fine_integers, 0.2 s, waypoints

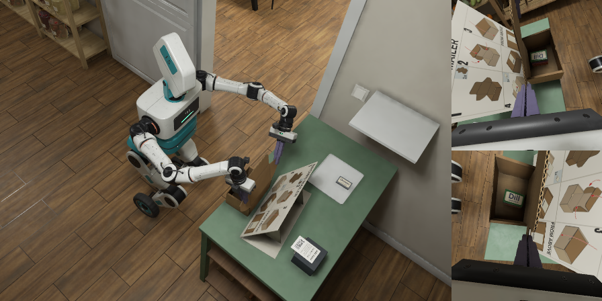R 638 -206 181, 24 9 -97, 97 -1 24, 2. L 644 78 169, 20 -53 -82, -97 1 -24, 2. Base. Camera 953 -1000 1666, -29 52 -80, 82 56 7
63844,-20580,18095,21341,21270,3518,172,64421,7811,16938,19006,-20589,8143,171,0,0,0

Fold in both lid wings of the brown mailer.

63687,-20537,17994,21809,20790,3533,0,64165,7722,16881,19398,-20151,8311,0,2,2,0
